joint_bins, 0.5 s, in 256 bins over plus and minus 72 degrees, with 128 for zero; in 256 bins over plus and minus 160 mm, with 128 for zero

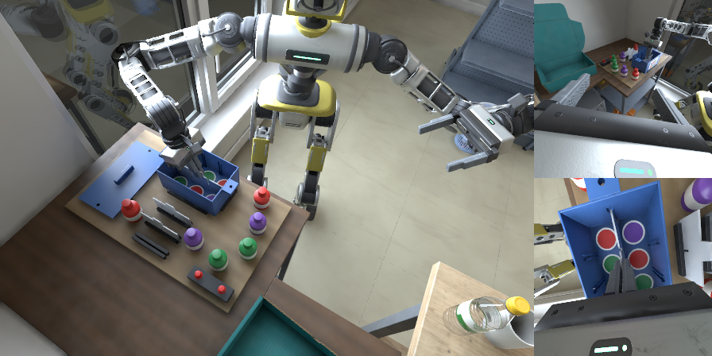R joints 48 71 -45 118 -90 83 -25, 394 -258 87, 12 31 -94, 92 -38 -1, 2. L joints 23 59 22 105 -55 90 -47, 385 300 320, 32 -89 -32, -95 -28 -17, 110. Torso joints 406. Base. Camera 853 -41 837, -53 -3 -85, -13 99 5

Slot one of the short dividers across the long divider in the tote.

129 128 128 128 128 129 128 42 128 128 128 128 128 128 128 255 128 128 128 128
